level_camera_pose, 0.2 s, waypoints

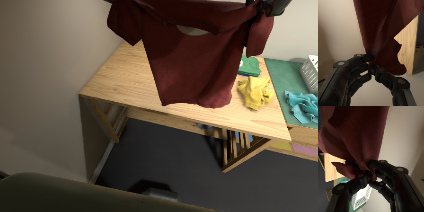R 218 90 351, 17 71 68, -9 -67 73, 0, tips 0 -6 143, 23 4 145, 0 13 148, -23 1 144. L -90 88 422, 15 71 69, -41 68 -61, 0, tips 0 6 143, 23 -5 145, 0 -11 147, -23 -4 145. Base. Head 10 52. Camera 600, 0 79 61, 100 0 0
R554523338517571568491433573000t500500500i500500500m500500500r500500500 L478522356515571569459568439000t500500500i500500500m500500500r500500500 B500500500 E500500

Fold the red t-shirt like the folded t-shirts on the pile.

R554522337517571568491432573000t500507496m500489496 L477522355515571569459568439000t500495498m500507497
